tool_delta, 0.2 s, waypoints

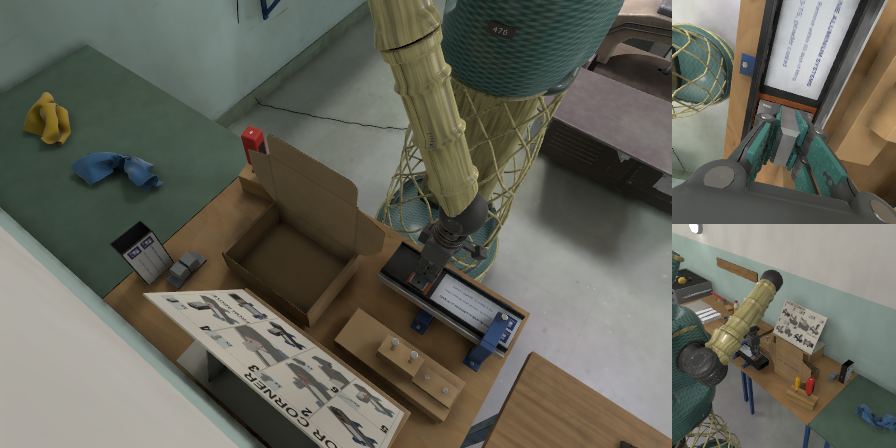R 212 868 431, -8 100 0, -60 -5 -80, 18. Base. Camera 988, 0 84 54, 100 0 0

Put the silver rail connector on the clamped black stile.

R501499499501501500483 B501500500
